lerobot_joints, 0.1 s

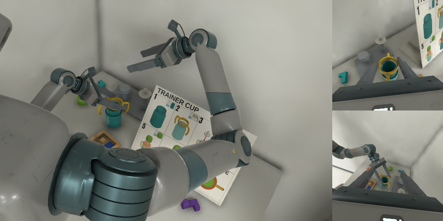R joints 54 32 -33 95 93 -80 143, 672 -95 376, 12 81 -57, 99 -14 0, 98. L joints 23 3 -17 97 33 -74 153, 693 -4 131, 49 -58 -65, -76 -64 0, 70. Torso joints 919. Base. Camera -168 -324 986, 72 9 -69, 23 -97 12
{"right_j1.pos": 53.9, "right_j2.pos": 32.4, "right_j3.pos": -32.6, "right_j4.pos": 94.6, "right_j5.pos": 93.2, "right_j6.pos": -80.4, "right_j7.pos": 142.9, "right_grip.pos": 77, "left_j1.pos": 23.1, "left_j2.pos": 2.6, "left_j3.pos": -17.5, "left_j4.pos": 96.9, "left_j5.pos": 33.4, "left_j6.pos": -73.9, "left_j7.pos": 152.8, "left_grip.pos": 55, "t1.pos": 919.5, "forward.pos": 0.0, "left.pos": 0.0, "turn_left.pos": 0.0}

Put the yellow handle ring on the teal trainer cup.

{"right_j1.pos": 53.9, "right_j2.pos": 32.4, "right_j3.pos": -32.6, "right_j4.pos": 94.6, "right_j5.pos": 93.2, "right_j6.pos": -80.4, "right_j7.pos": 142.9, "right_grip.pos": 77, "left_j1.pos": 22.5, "left_j2.pos": 2.8, "left_j3.pos": -17.4, "left_j4.pos": 96.8, "left_j5.pos": 33.3, "left_j6.pos": -73.4, "left_j7.pos": 152.3, "left_grip.pos": 47, "t1.pos": 919.5, "forward.pos": 0.0, "left.pos": -0.1, "turn_left.pos": 0.0}
